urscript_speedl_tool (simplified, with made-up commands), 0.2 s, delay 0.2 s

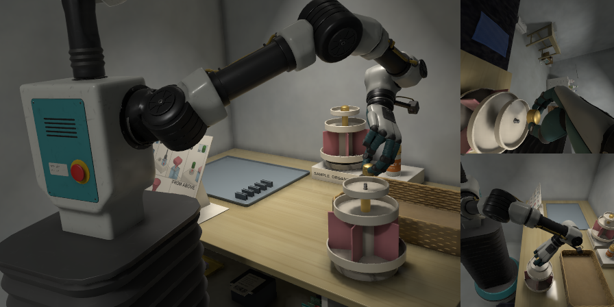R 292 337 947, -50 86 -9, 20 1 -98, 23, tips 15 28 124, 23 67 125, 7 66 125, -9 40 59, -20 38 57. Base. Camera 1399, -2 28 96, 100 9 0

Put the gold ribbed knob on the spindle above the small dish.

speedl(in_tool([0.002, -0.006, 0.002, -0.03, -0.01, -0.01]), a=5)
rq_move(233)
set_thumb([0.000, 0.000, 0.000])
set_index([0.000, 0.000, 0.000])
set_middle([0.000, 0.000, 0.000])
set_ring([0.000, 0.000, 0.000])
set_little([0.000, 0.000, 0.000])
set_base([0.000, 0.000, 0.00])
